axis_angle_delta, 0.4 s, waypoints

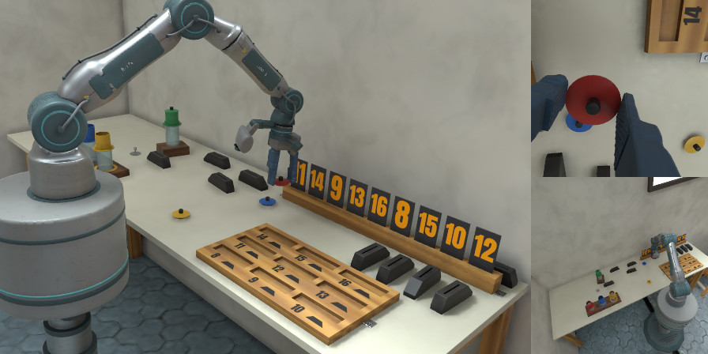R 620 -88 128, -13 3 -99, -98 17 14, 54. Base. Camera -290 -1284 740, 55 75 -37, 81 -58 3

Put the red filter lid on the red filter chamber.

position: -0.4 -0.7 0.0; rotation: 0.83 -0.56 -0.01 0.5; gripper: 5.2
base: -1.2 11.4 0.1
